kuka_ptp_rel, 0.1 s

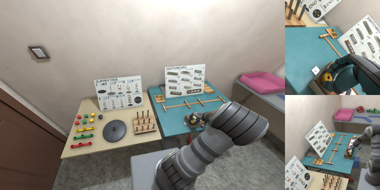R joints 70 20 8 119 53 40 -111, 321 -287 70, -1 0 -100, 99 11 -1, 19, tips 13 23 104, 21 55 105, 6 54 105. Torso joints 518. Base. Head -10 44. Camera 20 144 694, 71 -12 -69, -17 -98 0

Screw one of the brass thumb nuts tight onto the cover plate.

PTP_REL {A1 -0.42, A2 4.07, A3 0.39, A4 -6.15, A5 -5.82, A6 7.62, A7 -4.60}
GRIP(21.4)
SET_index({index_x 0.3, index_y 1.2, index_z 0.0})
SET_middle({middle_x -0.1, middle_y 1.7, middle_z 0.2})
